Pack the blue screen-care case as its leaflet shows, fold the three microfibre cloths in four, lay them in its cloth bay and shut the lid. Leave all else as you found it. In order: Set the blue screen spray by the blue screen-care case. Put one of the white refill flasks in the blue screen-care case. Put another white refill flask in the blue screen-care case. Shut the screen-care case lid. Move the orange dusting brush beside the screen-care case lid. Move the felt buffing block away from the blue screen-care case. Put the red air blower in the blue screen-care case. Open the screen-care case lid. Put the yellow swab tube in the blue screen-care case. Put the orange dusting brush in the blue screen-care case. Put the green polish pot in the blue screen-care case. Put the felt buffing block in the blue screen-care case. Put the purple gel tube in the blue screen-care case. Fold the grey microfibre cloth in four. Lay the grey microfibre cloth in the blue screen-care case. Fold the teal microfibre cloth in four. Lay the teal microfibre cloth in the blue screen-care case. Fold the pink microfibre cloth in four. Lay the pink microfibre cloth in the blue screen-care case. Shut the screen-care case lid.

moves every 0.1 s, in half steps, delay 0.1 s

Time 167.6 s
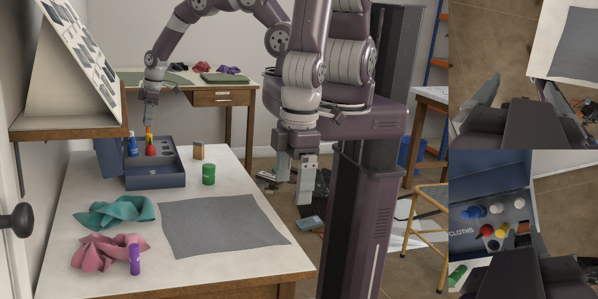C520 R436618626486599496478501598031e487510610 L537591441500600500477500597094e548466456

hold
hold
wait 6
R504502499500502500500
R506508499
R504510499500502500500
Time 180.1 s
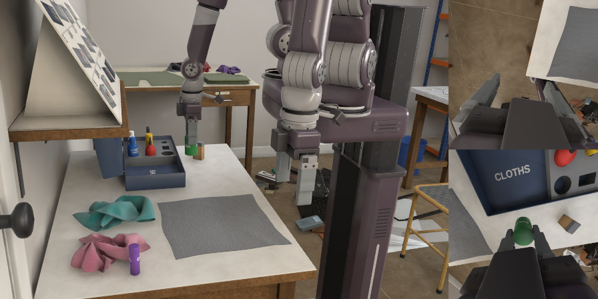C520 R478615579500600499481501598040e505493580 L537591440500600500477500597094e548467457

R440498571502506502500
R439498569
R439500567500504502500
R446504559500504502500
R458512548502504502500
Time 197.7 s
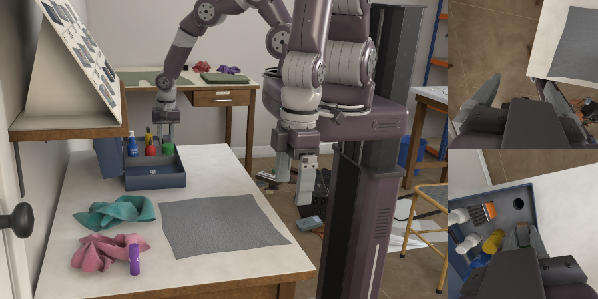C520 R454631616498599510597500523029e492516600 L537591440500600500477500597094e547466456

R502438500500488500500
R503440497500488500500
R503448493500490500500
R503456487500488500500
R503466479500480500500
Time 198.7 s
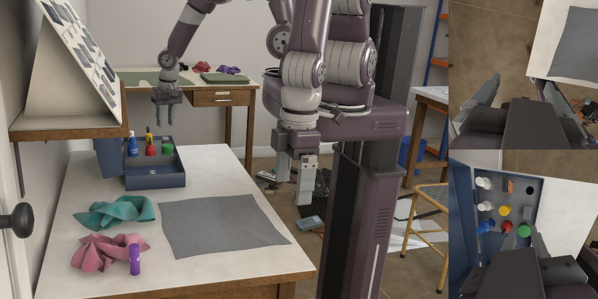C520 R455612607493599509584501555032e500499593 L537591440500600500477500597094e547466456

R508494453500464502500
R506494454498464502503
R508496451500466502500
R508496451500466502500
R508496451500466502500
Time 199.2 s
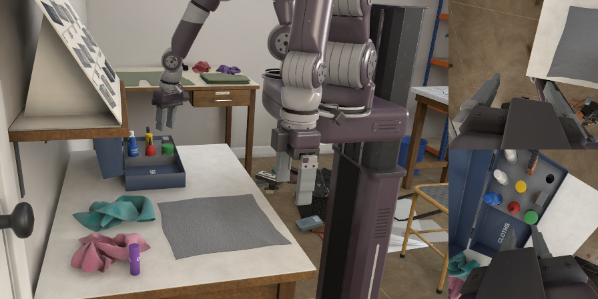C520 R456611595488599507562502579035e503496587 L537591440500600500477500597094e548467457

R508494453500466502500
R506494454500464502500
R506494454500464502503
R506494452500466502500
R508496451500466502500
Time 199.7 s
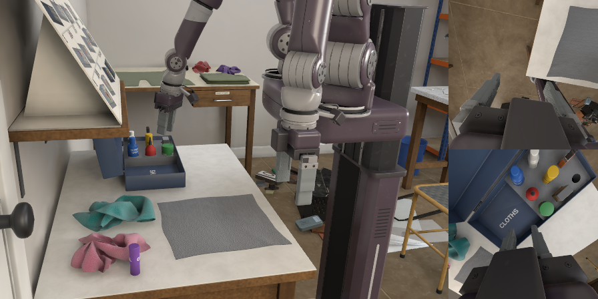C520 R458610582484599504533501594036e504494581 L537591440500600500477500597094e548467457

R508496453500466502500
R508494453500466502500
R508494451498466502500
R508496451499464504500
R508496453501464504503
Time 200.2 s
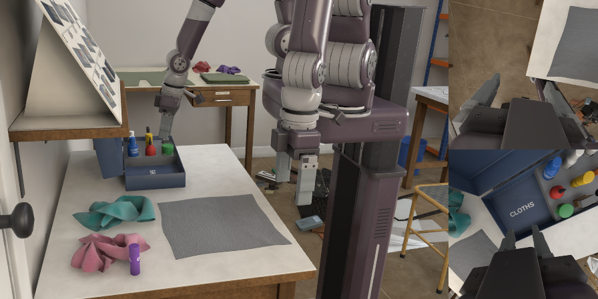C520 R459609569482598500503501600038e506493576 L537591440500600500477500597094e548467457

R510496451500466502500
R511496438497468505500
R512498424496472509500
R513500413493474514500e522508469 Le500498500
R516500406491474514500
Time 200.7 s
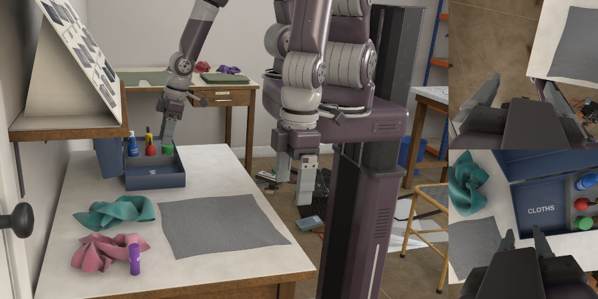C520 R461608553478597493472500596041e508492569 L537591440500600500477500597094e548467457

R518500404491474514500
R519500403491474514503
R521502401491476514500
R521502399491476514500e523522466 Le500498500
R520500397489476515500e528524467
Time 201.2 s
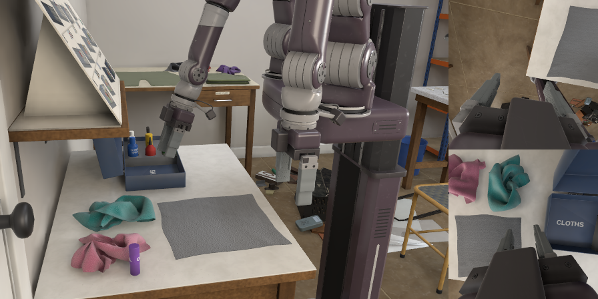C520 R465609529469593480450502587044e512495559 L537591440500600500477500597094e548467457

R523498399491474514500e526526468 Le502502502
R521498399491474514500e521526467 Le500500500
R517500400491476514500e514526462
R511504410492482510500
R503506420493488506500
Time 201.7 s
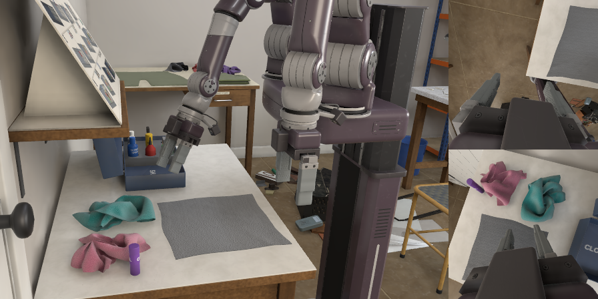C520 R469610504464587466432500573044e516501550 L537591440500600500477500597094e548467457

R498506427495492503500
R495508429495494503500
R493510430495494503500
R491510430495494503500
R491508430495496503500
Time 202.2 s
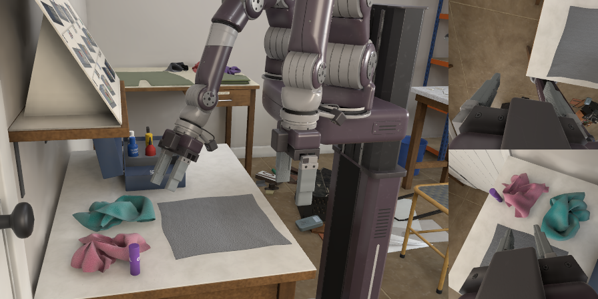C520 R468613484463584459426500567044e514507538 L537591440500600500477500597094e548467457

R493508432497496503500
R491510432497494503500
R491510432495494503500
R491508430495494503500
R491508430496494501500
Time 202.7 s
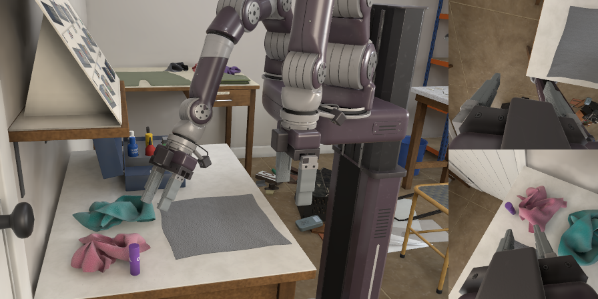C520 R466616465463582455422500563044e511513527 L537591440500600500477500597094e548467457

R491510430496494501500
R492510436497496503500
R495504460497498503500
hold
hold
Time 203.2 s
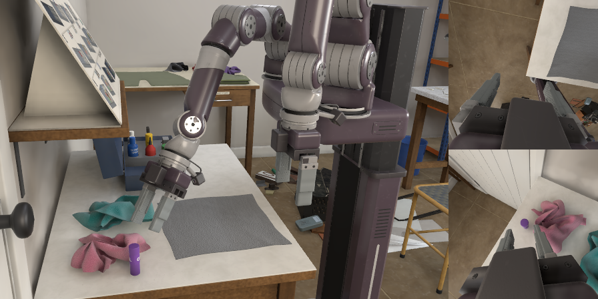C520 R464619449464580452419500559044e508520516 L537591440500600500477500597094e548467457

hold
hold
hold
hold
R501498504
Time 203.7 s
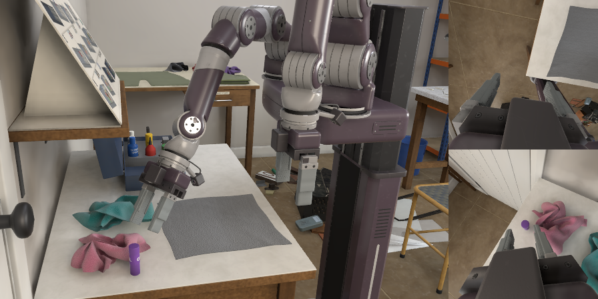C520 R463618449464580451419500559044e508520516 L537591440500600500477500597094e548467457

hold
hold
R501498504
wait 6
R496512499
R492528493500500500497
R490534490
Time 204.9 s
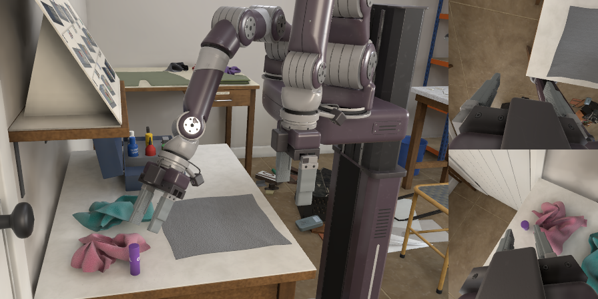C520 R463619449464580451419500559044e508521516 L537591440500600500477500597094e548467457

R490532490
R490526490
R492520492
R497510495
R500502498
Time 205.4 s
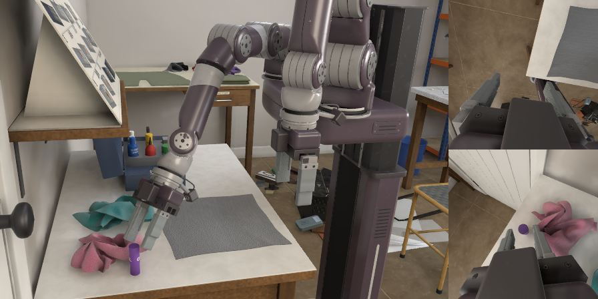C520 R460628446464579451419500559041e506532515 L537591440500600500477500597094e548467457

R500500498500500500497
R495508497
R495512495
R497508497
hold
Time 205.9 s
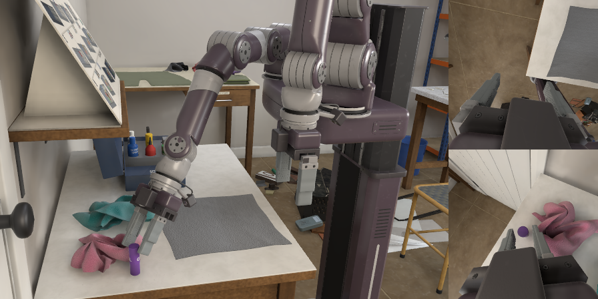C520 R459630444464579450419501559038e506535515 L537591440500600500477500597094e548466457

hold
hold
hold
hold
R503498503500500500497
hold
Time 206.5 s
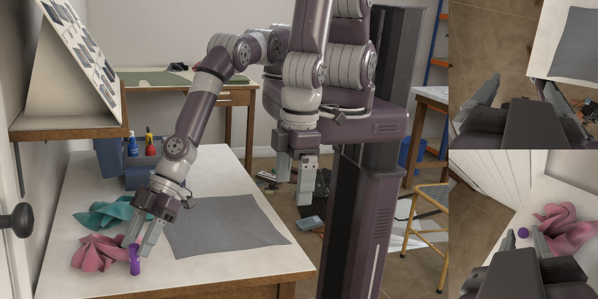C520 R459630444464579450419500559037e506535515 L537591440500600500477500597094e548467457

R503498503500500500497
hold
R501498504500500500497
hold
R501496504500500500497
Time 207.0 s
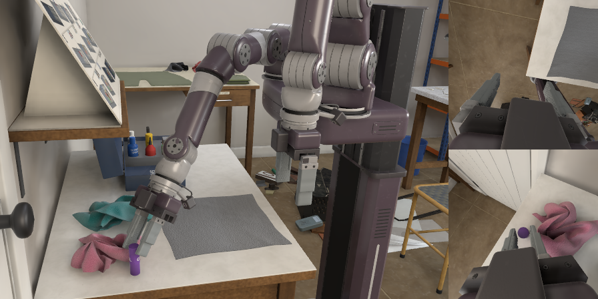C520 R459631444464579450419500559029e506535515 L537591440500600500477500597094e548467457

hold
R503498503500500500497
hold
R503498503500500500497
hold
hold
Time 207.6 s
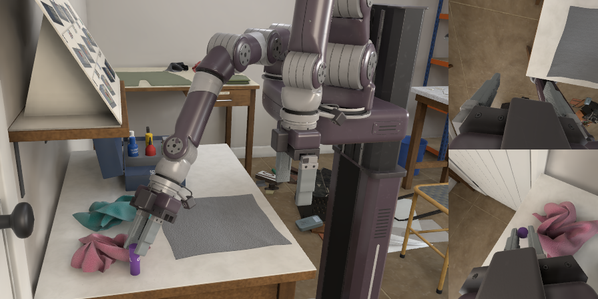C520 R459631444464579450419500559021e506535515 L537591440500600500477500597094e548467457

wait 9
R500494502
R503482503498500500500
R506470509496500501500e504474507 Le499500496
R509464512e507468511 Le499500496
R510456516e510462516 Le499502496
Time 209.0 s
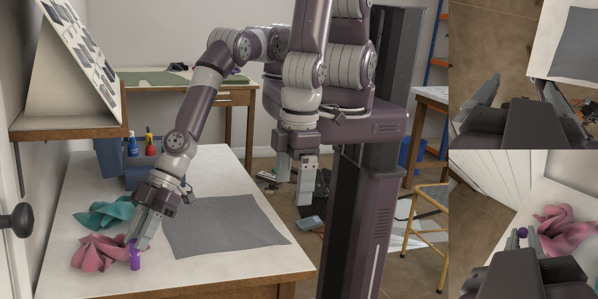C520 R459627444464579450419501559021e506532515 L537591440500600500477500597094e548467457

R511450520e511456522
R510454537e510456528 L501498504500500500500e497500497
R508464554500504500500 Le500500498
R508472574500506500500
R508480590502508500500
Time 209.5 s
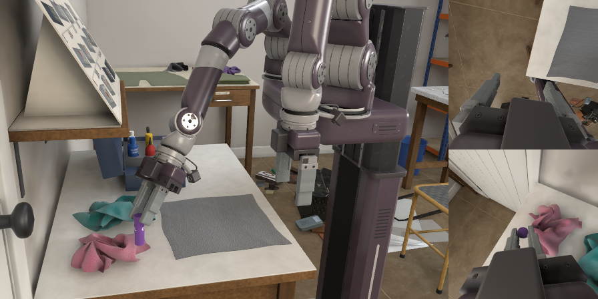C520 R461615454462577449420501561021e510520525 L537591440500600500477500597094e548467457

R507486597502508500500
R506486599502508500500 L502498502
R506488599502508500500
R505488595500508500500
R505490579500508500500
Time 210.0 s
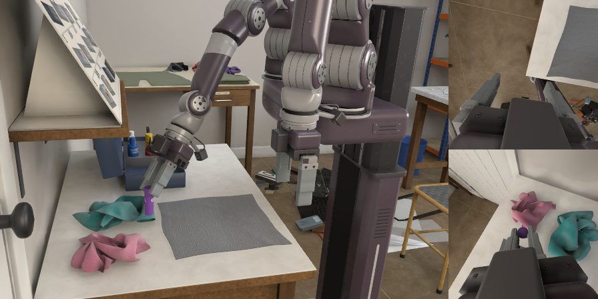C520 R462611476459578452424501565021e515516540 L537591440500600500477500597094e548467457

R505494560
R503496549502504500500
R502494545502504500500
R502492553500504498500e492462512 Le500500500
R504490573500506498500e487450517 Le500500500
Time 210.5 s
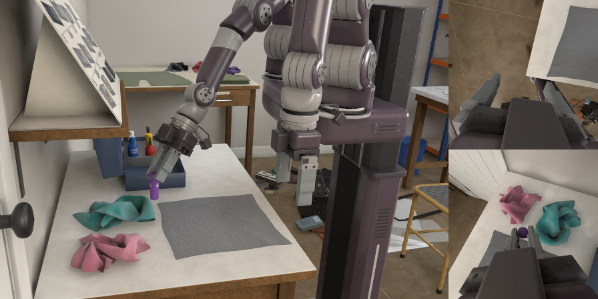C520 R463609490457578455428500569021e521514552 L537591440500600500477500597094e548467457

R504488589498508498500e486442521 Le502500500
R495488597500514500500e485450524 Le500500502
R487490597500520500500e482458522 Le500500502
R481492597502524500500e482466522 Le500502500
R477492597502526500500e490476529
